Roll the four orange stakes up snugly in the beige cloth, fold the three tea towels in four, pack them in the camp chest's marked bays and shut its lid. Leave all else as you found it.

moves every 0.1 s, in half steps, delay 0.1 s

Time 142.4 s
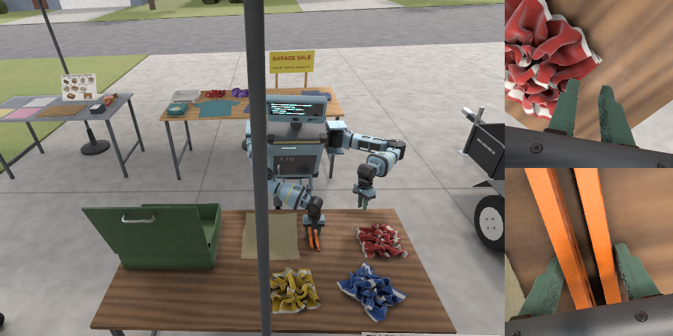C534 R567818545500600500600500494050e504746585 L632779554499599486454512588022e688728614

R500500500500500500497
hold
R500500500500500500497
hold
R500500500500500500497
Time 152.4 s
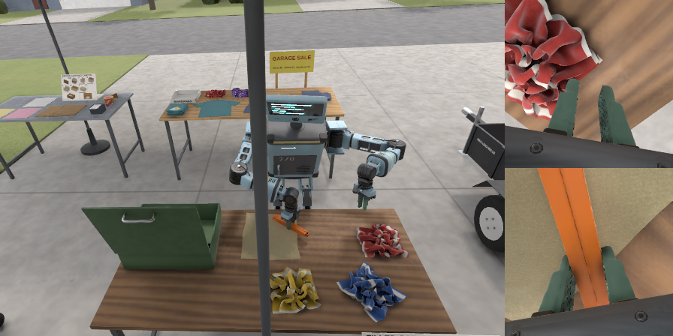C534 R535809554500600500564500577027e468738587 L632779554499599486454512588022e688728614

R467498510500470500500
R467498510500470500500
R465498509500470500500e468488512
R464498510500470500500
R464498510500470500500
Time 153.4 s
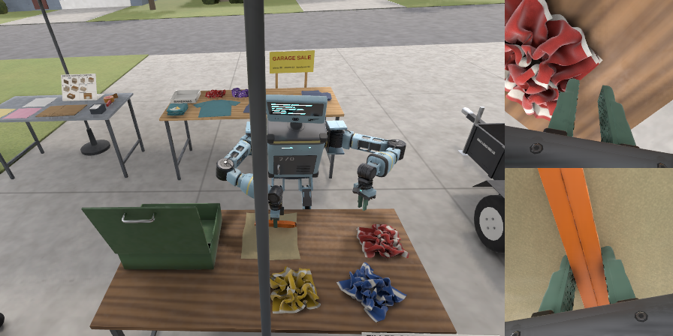C534 R516809559501600500512500599027e451736595 L632779554499599486454512588022e688728614

R476508500501484502500
R489504499500492500500
hold
R500498500
hold
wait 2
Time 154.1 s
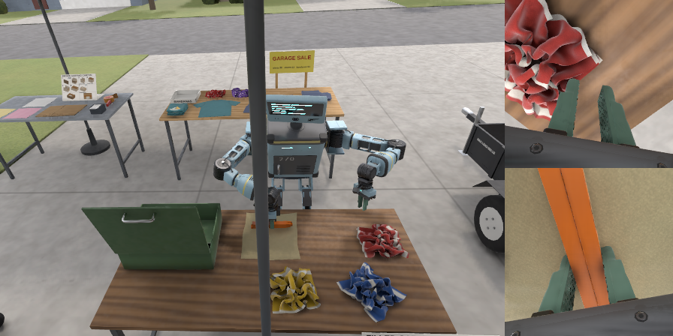C534 R512811559500600500505500600027e449736596 L632779554499599486454512588022e688728614

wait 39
R497508500
R494518500
R493522501
R493518501
R496512501
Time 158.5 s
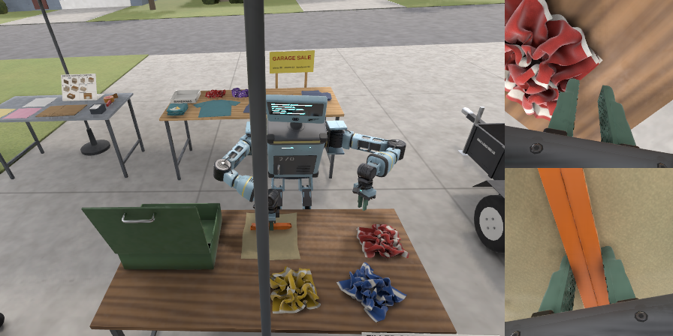C534 R511815559500600500505500600027e448738597 L632779554499599486454512588022e688728614

hold
R500498500500500503500
hold
R502498499500500500500
hold
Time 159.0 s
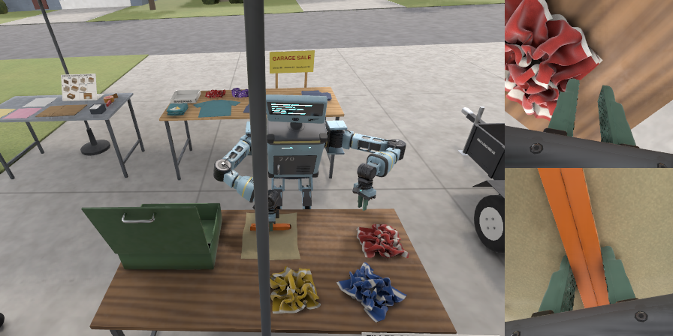C534 R511815558500600500505500600027e448739597 L632779554499599486454512588022e688728614

hold
R500502500
R500504500
R501506502
R501506502
R500506500
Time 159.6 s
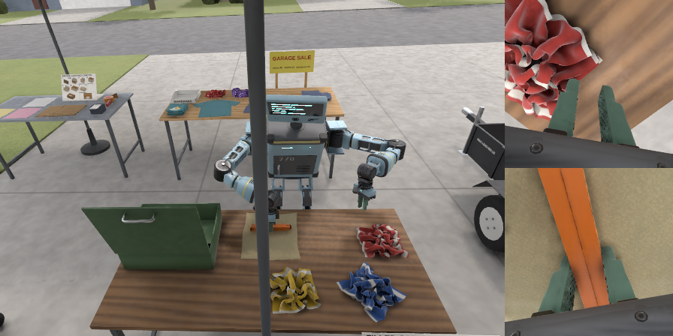C534 R511816559500600500505500600027e449739597 L632779554499599486454512588022e688728614

R500506500
R500506500
R500506500
R500506500
R498508501
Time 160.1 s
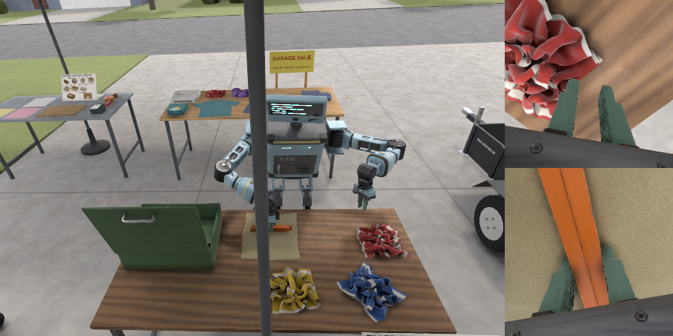C534 R511818559499600500505500600027e449740596 L632779554499599486454512588022e688728614

R500500500
hold
hold
hold
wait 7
R498500501500500500511 L500500500500500500508
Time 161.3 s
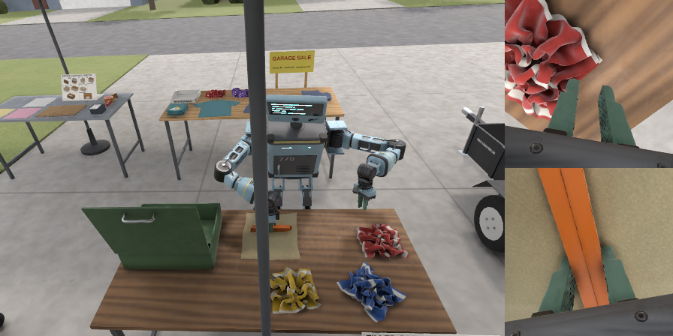C534 R511818559499600500505500600027e449740596 L632779554499599486454512588022e688728614

hold
hold
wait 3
R500498500 L498500501
R500490500 L491500502
R500482500 L485500505
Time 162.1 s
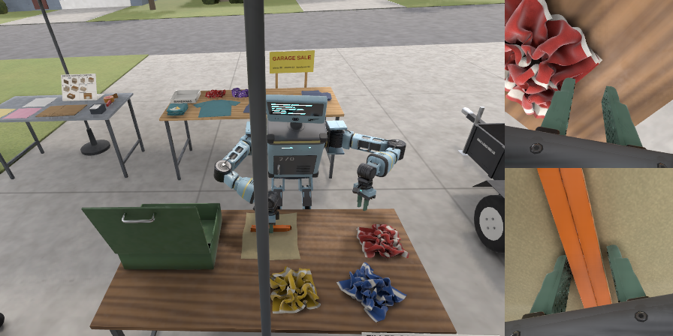C534 R511817559499600500505500600038e449740597 L632779554499599486454512588030e688728614

R500470500 L477500507
R500462500 L471500509
R500458500 L467500510
R501460502 L464500510500502500500
R506458510 L458498515502508499500
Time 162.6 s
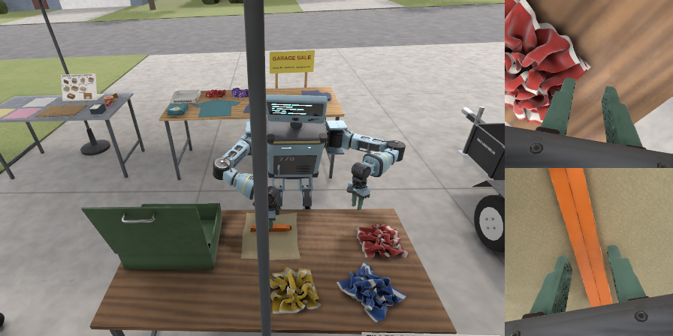C534 R511808559500600500505500600038e447736597 L625779556500599486454512588030e686728611

R511454519 L450496522504516499500
R518450527 L441496527507522499500
R522450531 L435496529507524499500e466490463
R523450533 L434496530506526498500e462488462
R523450536 L434496530506528498500e463492463
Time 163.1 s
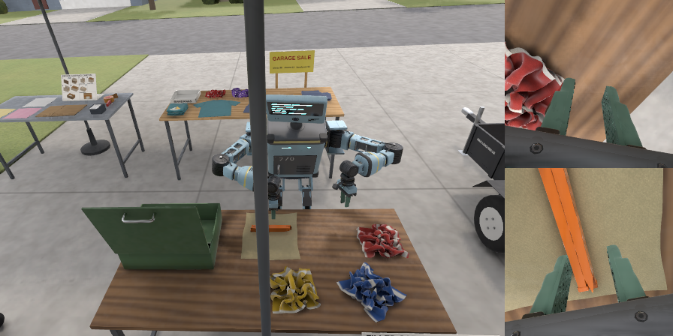C534 R516794566500600500505500600038e447729597 L608778564499600491473508596030e677726601

R523450536 L435496532507528499500e457492463
R523450533 L435496532507526499500
R523448533 L435496532507526499500
R522452531e509468498 L438496529507526499500
R518462527 L449496523506520498500
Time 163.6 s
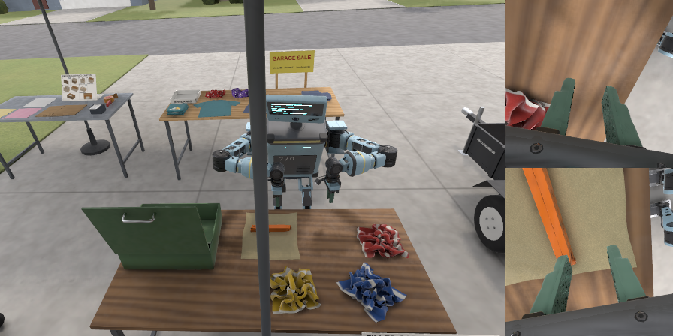C534 R522780575500600500505500600038e449721596 L590777572499600498498502600030e665724591

R511474519 L465498517504514499500
R505486509 L481498508
R503496503 L496500501500502500500
hold
hold
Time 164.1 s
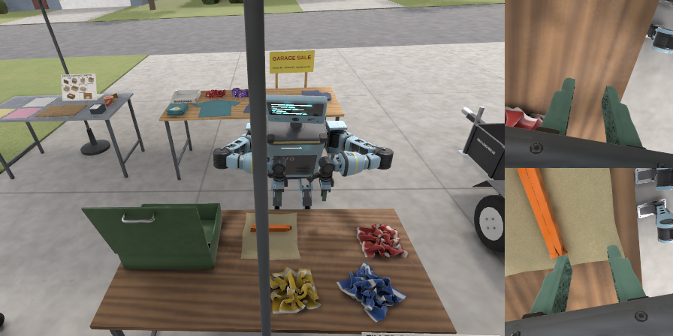C534 R524776578500600500505500600038e450719596 L585776575500600500505500600030e661724588

hold
B500496500
B499490500
B499484500
B499478501
B499473501
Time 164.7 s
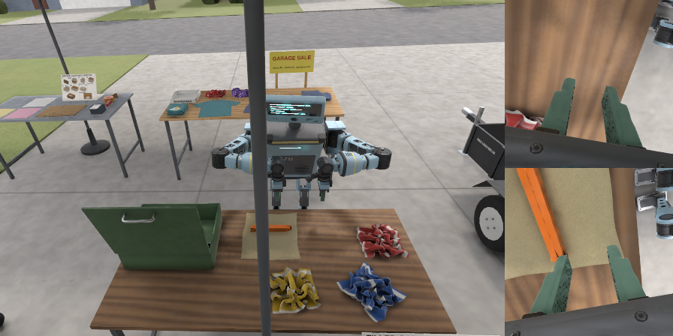C534 R519776578500600500505500600038e444719597 L581776575500600500505500600030e655724589

R499500498 B498469501
L498500501 B498467501
B498466501
B498466501
B498467501
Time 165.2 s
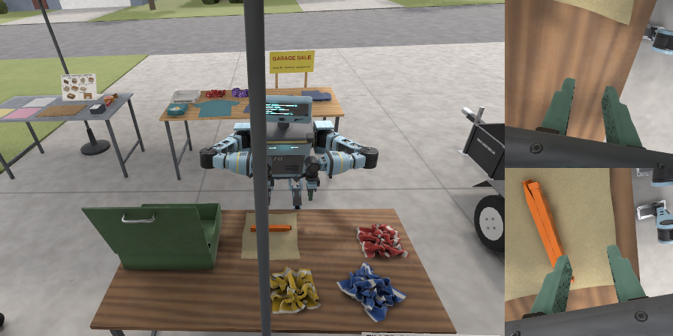C534 R504776580500600500504500600038e430719598 L566776577500600500504500600030e641724591

B498469501
B499473500
B499478500
B499484500
B499490501
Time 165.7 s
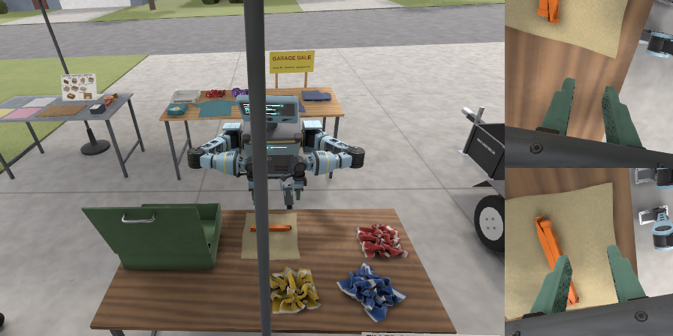C534 R487776581500600500504500600038e413719600 L549776579500600500504500600030e624724593

B500496500
hold
hold
hold
hold
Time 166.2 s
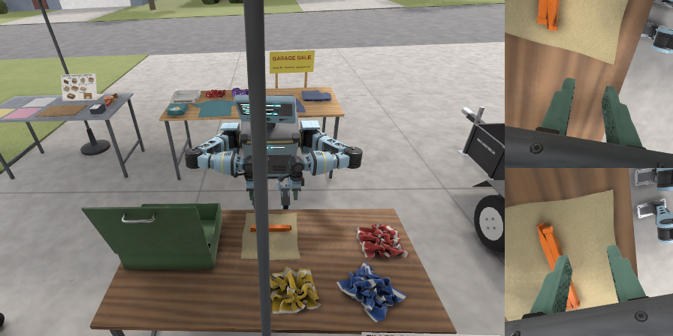C534 R486776581500600500504500600038e412719600 L548776579500600500504500600030e623724593

hold
R500506500e500518497 L500506500e497516497
R500520500e498554491 L500522500e499552493
R500538500503500500500e498588486 L498538501503500500500e498586489
R500550500e501602486 L498548501e495598488
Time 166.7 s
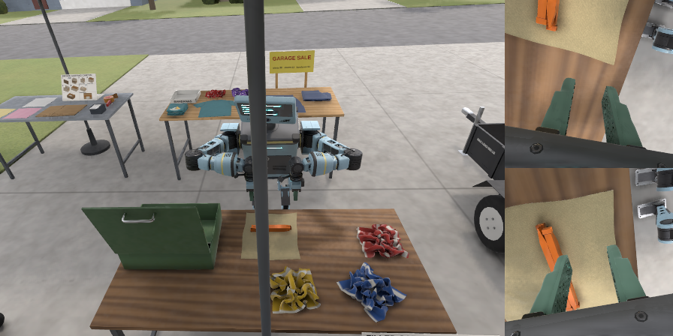C534 R486780582500600500504500600038e412729598 L548780579500600500504500600030e623734592

R500548500e501592489 L500548500e495588491
R500540500e501576492 L500542500e496574493
R500536500e503568492 L500538500e495568491
R502540499e503574492 L500540500e493572492
R502538499497500500500e506576492 L500538500e492572494
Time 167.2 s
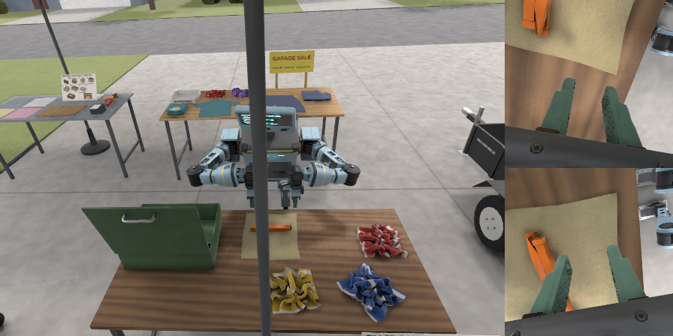C534 R486791582500600501504499600038e412748596 L548791579500600501504499600030e622752590

R500526500e506568492 L500526500e491564492
R500508500e506542495 L500508500497500500500e492542494
Re506518498
hold
hold
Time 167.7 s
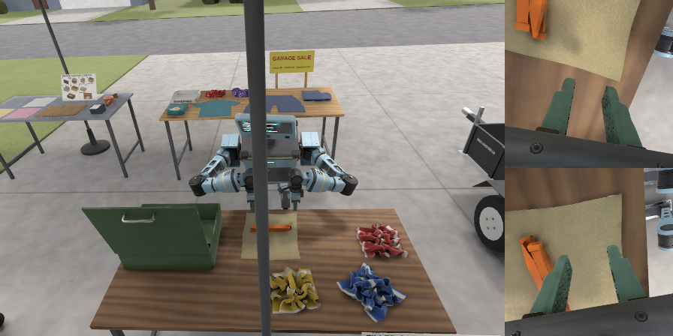C534 R486796582500600500504500600038e414762594 L548796579500600499504501600030e620765588

hold
hold
Re493474501
Re489446502
Re487438503
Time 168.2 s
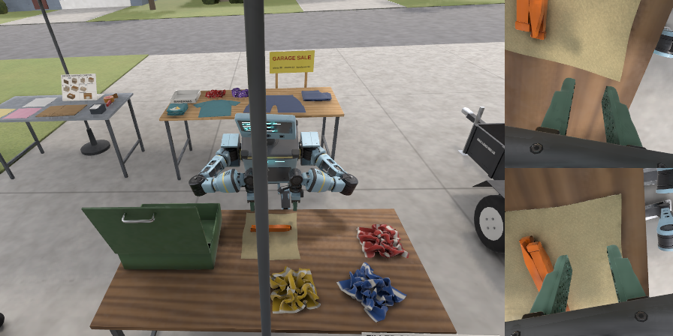C534 R486796582500600500504500600038e412756595 L548796579500600499504501600030e620765588

Re491434505
Re497436505
R500500500e498436507
R498502501e502440509
Re503438510
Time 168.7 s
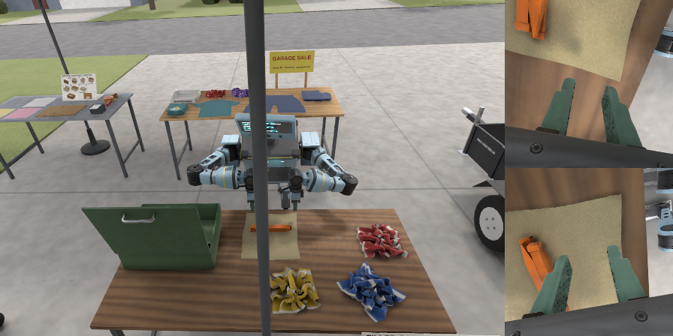C534 R486796582500600500504500600038e411739596 L548796579500600499504501600030e620765588

Re506440510
Re510438512
Re509450511
hold
hold
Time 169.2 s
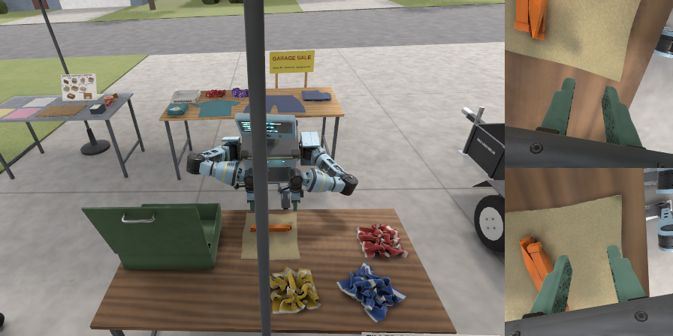C534 R486796582500600500504500600038e413726599 L548796579500600499504500600030e620765588

hold
Le503488500
Le511466501
Le514448501
Le515442503
